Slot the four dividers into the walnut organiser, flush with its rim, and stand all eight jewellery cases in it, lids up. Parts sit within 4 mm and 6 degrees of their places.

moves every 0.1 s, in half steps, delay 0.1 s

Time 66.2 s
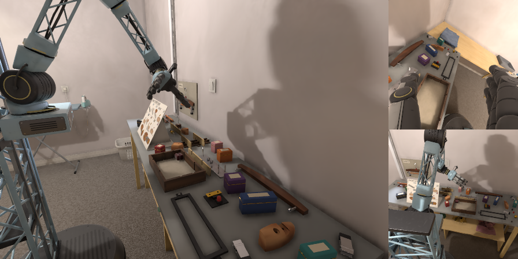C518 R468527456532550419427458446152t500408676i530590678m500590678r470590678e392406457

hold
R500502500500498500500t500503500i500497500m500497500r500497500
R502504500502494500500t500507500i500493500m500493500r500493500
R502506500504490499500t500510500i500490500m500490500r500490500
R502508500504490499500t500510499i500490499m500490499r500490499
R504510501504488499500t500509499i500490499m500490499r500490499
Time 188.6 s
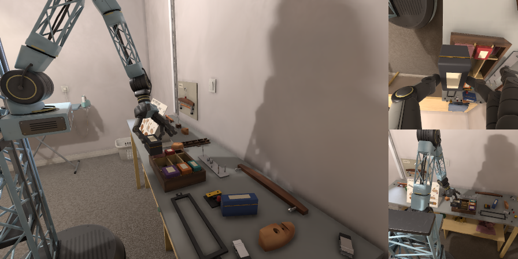C518 R447576456521589460588500547055t500459676i530608669m500538678r470609669e391407466

R556514451500504498500
R540508466500504498500
R524504483
R514502493
hold
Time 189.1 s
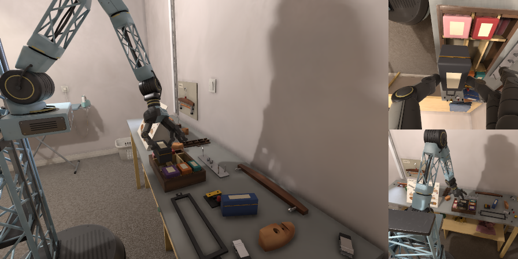C518 R457579448520589460590500544055t500459676i530607670m500538678r470607670e398411463

hold
hold
R500506498502500500500
R503516495506500501500e514508485
R503524495
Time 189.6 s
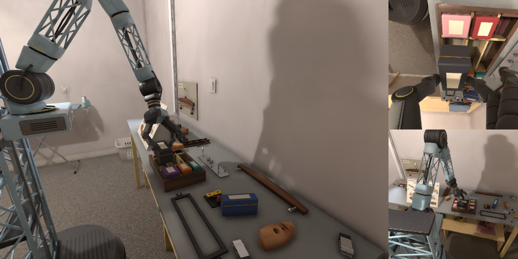C518 R457580447520590461590499544055t500459676i530607670m500538678r470607670e399411462

R500528498
R499524504
R500518502
R503512497
R503508495
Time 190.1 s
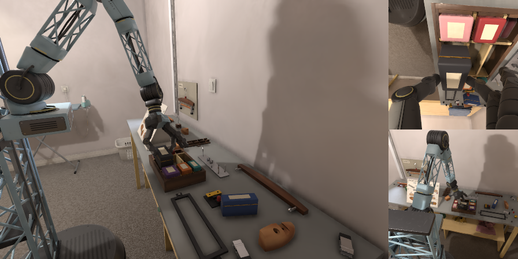C518 R457586447520590462590499544055t500459676i530607670m500538678r470607670e404415464

R501508496498500500500
R498512500497500497500
R496522507493498496500
R496528509491498496500
R498532508493500496500
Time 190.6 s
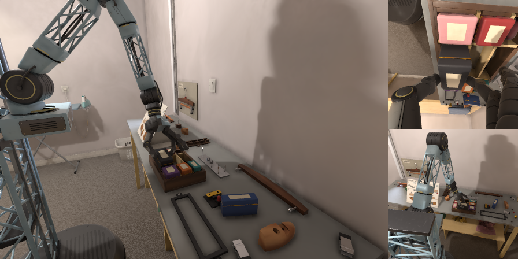C518 R457591447522588458589499545055t500459676i530607670m500538678r470607670e407420471

R499532504495500497500
R498528502
R500518502
R500508500
hold
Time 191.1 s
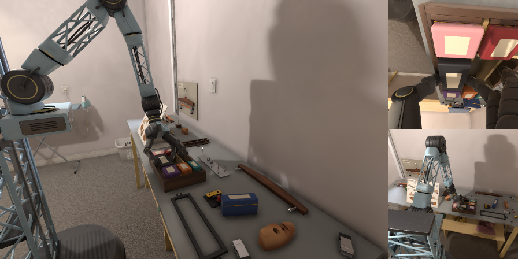C518 R457597448523587456589499545055t500459676i530607670m500538678r470607670e411425477

hold
Rt500503500i500499500m500495499r500500501
R500498498t500501500m500498500r500500501
R500496500t500499500i500501500m500501500r500499500
R500496500i500501500r500499500
Rt500499500m500501500
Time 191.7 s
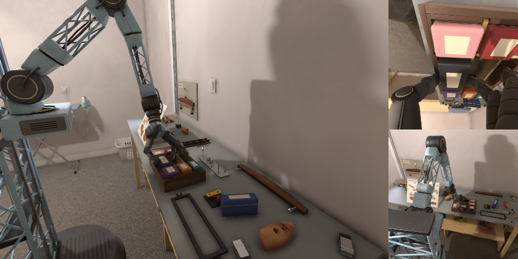C518 R457597448523587456589499545058t500458676i530608670m500539678r470606670e410425477

Rt500499500m500501500
Rt500497500m500503500
Rt500497500
R500496500i500504497r500505497
R500482500i500510493r500511493
R500466498500500502500t500502500i500517487m500498500r500517487
R508456492501496506500t500505500m500495500
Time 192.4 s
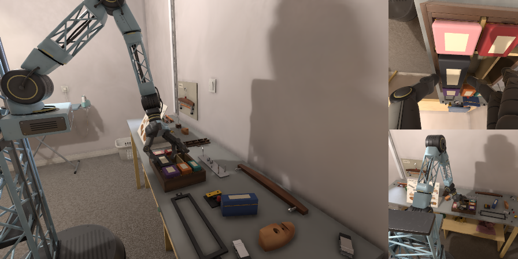C518 R457593448523587456589499545063t500456676i530617663m500542678r470617663e408422475

R520454482502492511500t500505500m500495500e483466437
R540468470503486515500t500501500m500499500e499480422
R554482459504480517500t500504499i500499501m500494499r500499501e515496415
R562494452506478518500t500502500i500501500m500498500r500501500
R564498451507478516500t500503499i500499501m500495499r500500501
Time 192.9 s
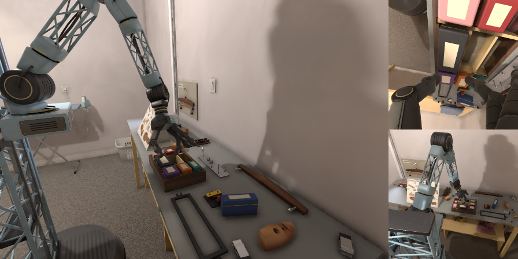C518 R468586440517591462581509557051t500461676i530625657m500535678r470624657e408418455

R564502451507478514500t500501500i500500499m500501500r500501500
R568502452510476512500
R569502448510474510500i500503497
R569502446510474508500i500503497e517528397
R573502447513472505500i500503497
